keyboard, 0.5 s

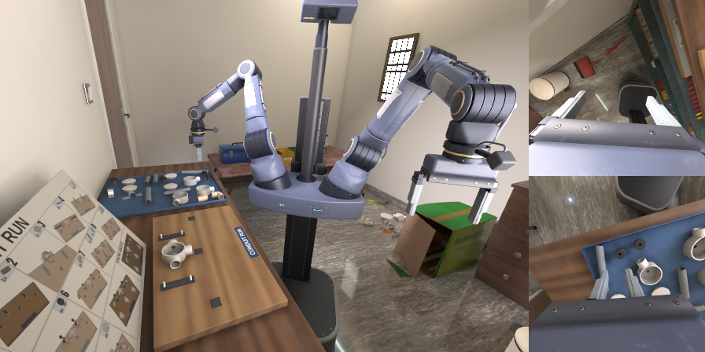R -319 370 1175, 0 100 -1, 23 -1 -97, 30. L 389 242 444, 0 100 0, -98 0 22, 110. Base. Camera 478, 1 36 93, 100 -4 0

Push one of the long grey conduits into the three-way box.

R> a4 f40 w36 e1
